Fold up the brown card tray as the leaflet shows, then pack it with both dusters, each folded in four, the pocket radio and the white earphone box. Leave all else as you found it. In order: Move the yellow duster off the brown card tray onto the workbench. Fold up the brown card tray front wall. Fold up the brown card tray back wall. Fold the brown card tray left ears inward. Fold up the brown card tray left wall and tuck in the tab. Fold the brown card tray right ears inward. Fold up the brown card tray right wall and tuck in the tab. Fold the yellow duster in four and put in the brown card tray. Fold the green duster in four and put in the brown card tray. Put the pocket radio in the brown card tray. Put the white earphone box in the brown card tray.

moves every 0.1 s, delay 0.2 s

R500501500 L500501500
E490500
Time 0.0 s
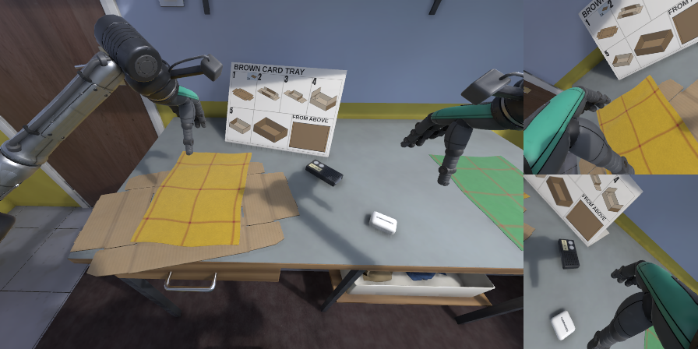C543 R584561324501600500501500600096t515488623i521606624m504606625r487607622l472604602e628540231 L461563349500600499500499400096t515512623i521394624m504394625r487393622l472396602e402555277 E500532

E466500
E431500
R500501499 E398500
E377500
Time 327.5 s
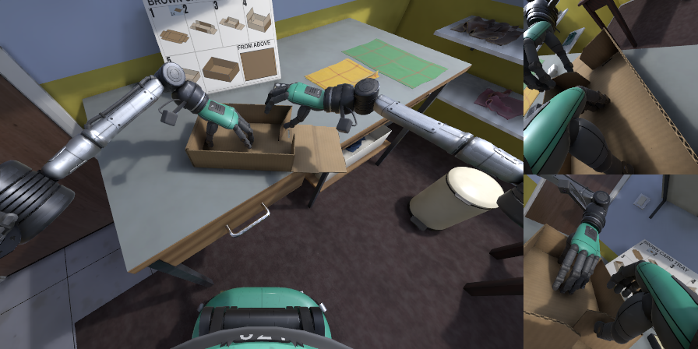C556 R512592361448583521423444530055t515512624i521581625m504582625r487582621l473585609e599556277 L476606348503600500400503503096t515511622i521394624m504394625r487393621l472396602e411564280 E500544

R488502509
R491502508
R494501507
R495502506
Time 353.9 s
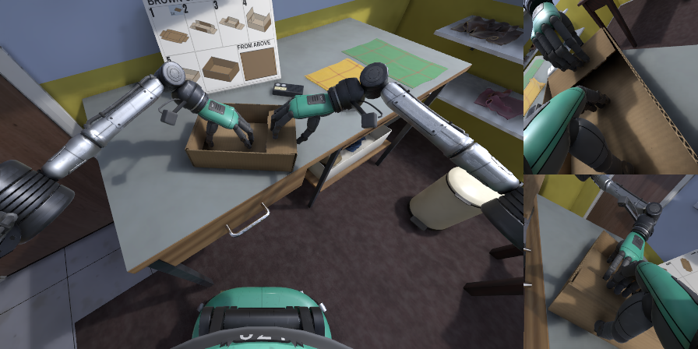C555 R520594343469595502405469506053t515513625i521581626m504580625r487582622l472584609e599564273 L476606348503600500400503503096t516510622i521394624m504394625r487393621l472396602e411564280 E500544

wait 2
R499503500500500499500
R499504500500500498500t500501500i500498500r500498500l500498500
R500506501500500497500t500505500m500499500r500494500l500494500 Lm501502500
R500507501499500496500t500508499i499496500m500498500
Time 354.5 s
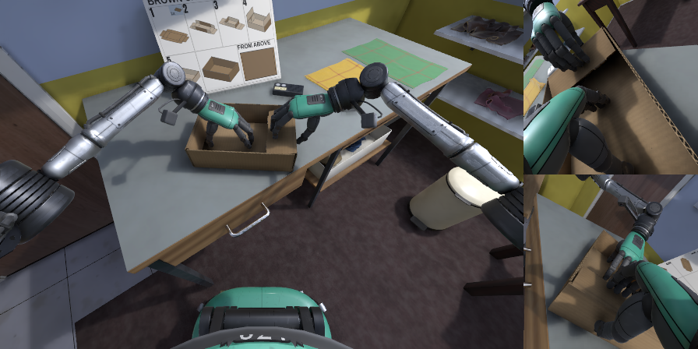C555 R520595343470595502405470506053t515513625i521581626m504581625r488582622l472584609e599564273 L476606348503600500400503503096t516510622i521394624m504394625r487393621l472396602e411564280 E500544

R500508501499500495500
R500508501499500495500
R500508501500500495500
R500508500500500495500t500501500 Lm501502501
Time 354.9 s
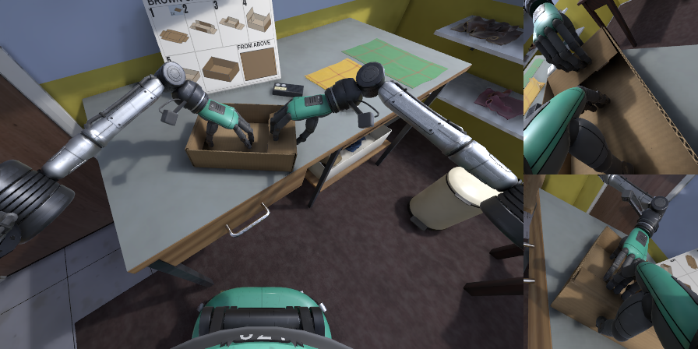C555 R520596343475597501403475506045t515520624i521579626m504580625r488576622l472578609e598563274 L476606348502600500400502503096t516510622i521394624m504394625r487393621l472396602e411564280 E500544

R500507500500500495500
R500507501499500495500
R500507501499500495500t500504500i500495500m500496500r500498500l500498500
R501507501499500496500r500496500l500496500 Lm500502501
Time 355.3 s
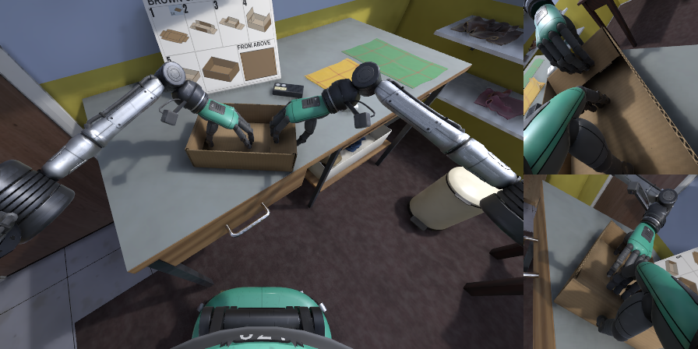C555 R521598343481598501402481506043t515520624i520579626m504579625r488576622l472578609e598562275 L476606348502600500400502503096t516510622i521394624m504393625r487393621l472396602e411564280 E500544

R501506500500500496500t500504500m500496500r500495500l500495500
R501506500500500496500t500504499i500495499m500496499
R502506501i500495499m500496499r500499500l500496500
R502506501499500497500t500504499m500496500r500498499 Lm500502501
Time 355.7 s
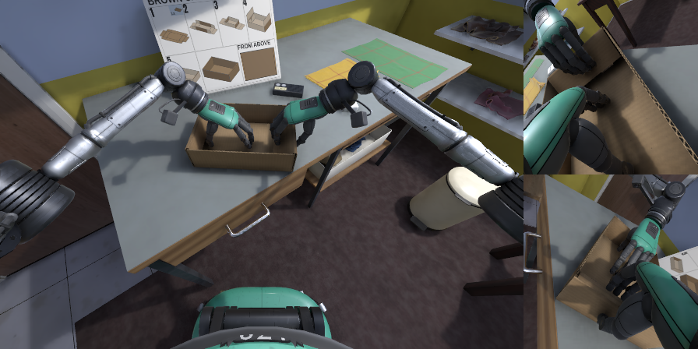C555 R521599343487599501401487506037t515524624i521575625m504576625r487573622l472573609e597561275 L476606348502600500400502503096t516510622i521394624m504393625r487393621l472396602e411564280 E500544

R503505500499500497500
R503504500500500497500i500496500
R503505501500500497500m500497500l500499500
R503505501 Lm501503501
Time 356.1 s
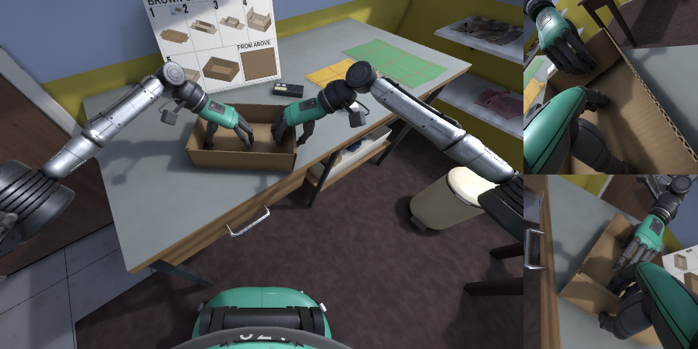C556 R522600343490600501401490506031t515527623i521573625m504573625r487572621l472571609e597561276 L477606348503600500400503503096t516509622i521394624m504393625r487393621l472396602e411564280 E500544

R502505501500500498500t500502500i500496499l500498500
R503505500500500498500m500497499
Rt500503500i500496500
R502504501499500498500t500503500i500495500m500497500l500499500
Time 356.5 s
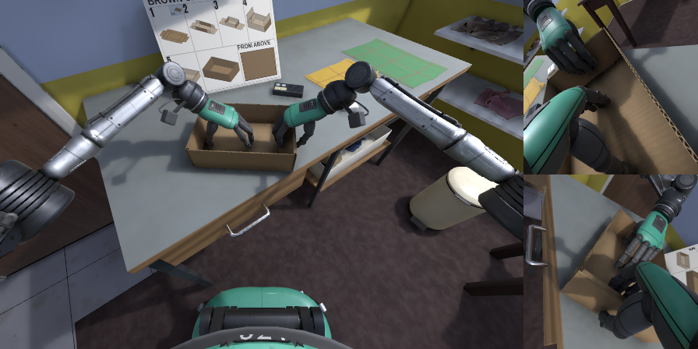C555 R523601343493600501400493506028t515529623i521571625m504572625r487571621l472569609e597561276 L477606348503600500400503503096t516510622i521394624m504394625r487393621l472396602e411564280 E500544

Rt501504500m500497500l500499500
Rt501505499i500494499m500496500l500498500
R502503500t501506499i500493499m500495500l500497500
Rt500507498i500492498m500495499
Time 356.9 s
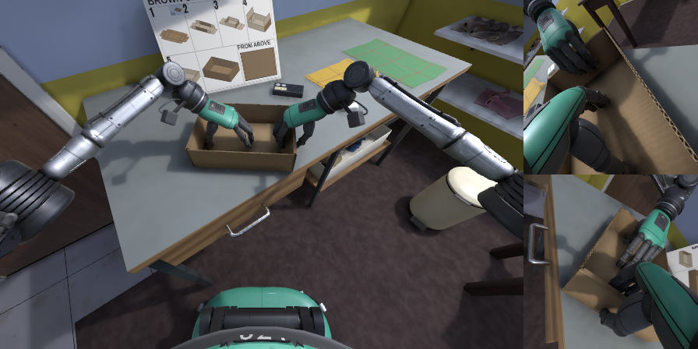C555 R523601343494600500400494506022t516532623i521569625m504570625r487571621l472568609e597560276 L477606348503600500400503503096t516510622i521394624m504393625r487393621l472396602e411564280 E500544

R502503501t500507498i500492498m500495499r500499500l500498500
R502503501500500499500t501508497i500491498m500494498l500498500
Rt501509497i500490498m500494498
Rt501510497m500493498r500499500
Rt501511496i500489497 Lm500503501
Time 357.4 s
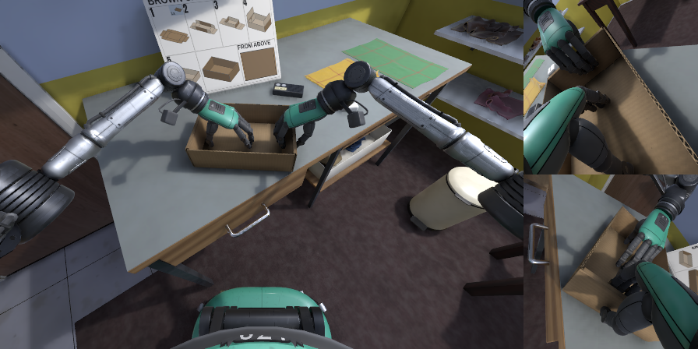C555 R523601343495600500400495506019t516534622i521568625m504569625r487570621l472565609e597560276 L477606348503600500400503503096t516509622i521394624m504393625r487393621l472396602e411564280 E500544

Rt501512496r500499500
Rt501513496i499488497m500493498r500499500
Rt501514495m500492498r500498500
Rt501515495i499487497
Rt502516494i500486496r500498500
Rt502517494m501491497r500498500
Rt502518493i500485496
hold
Rt502520492i499484496m500490497r500497499
Rt502521491i499483495
hold
Rt503523490m500490496
Rt503524489i500482494m500489496
hold
Rt503526488i500481493
Rt503524489i500482494
Rt501511496i500492498m500495498r500499500
Rt500499500i499500500m500501500r500501500
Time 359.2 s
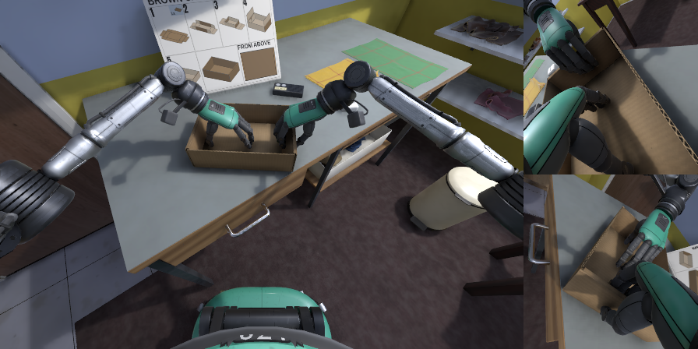C555 R523601343495600500400495506019t516535623i521568625m504569625r487568621l472564609e597560276 L477606348503600500400503503096t516509622i521394624m504393625r487393621l472396602e411564280 E500544

Rt500499500i499501500l500501500
Rt500498500i500501500m500501500r500502500l500502500
Rt500498500i500501500m500502500r500502500l500503500
R501503501t500498500i500501500r500502500l500503500 Lm500504501
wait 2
